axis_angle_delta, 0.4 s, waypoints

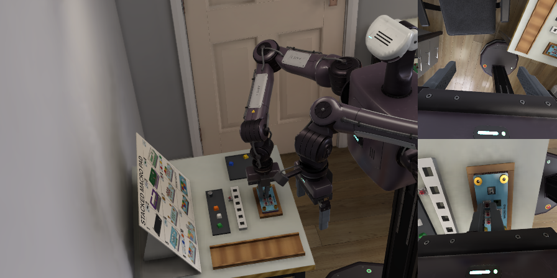R 349 -260 44, 0 0 -100, -98 21 0, 9. L 403 193 442, 0 0 -100, 0 -100 0, 110. Base. Camera 877 1077 1532, -20 -74 -65, -94 33 -9

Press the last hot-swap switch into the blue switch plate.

right position: 3.5 -1.7 3.3; rotation: -0.12 -0.01 0.99 3.2; gripper: 2.0
left position: 0.0 0.0 0.0; rotation: -0.21 0.97 0.08 0.1
base: 0.0 0.0 0.0
